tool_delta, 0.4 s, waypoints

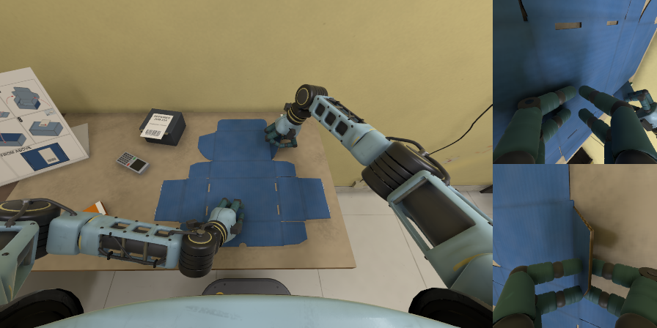R 99 578 478, -38 92 0, 92 38 1, 0, tips 19 1 105, 19 16 106, -19 16 107, -19 2 104. L -32 579 224, 28 71 65, -1 -67 74, 3, tips 19 13 131, 19 -6 128, -19 -13 131, -19 13 131. Base. Head 0 56. Camera 600, 0 83 56, 100 0 0

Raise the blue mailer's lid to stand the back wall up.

R498492482511519490500t500507495i500489491m500488490r500511489 L501500503500500500516t500500500i500484506m500500499r500500500
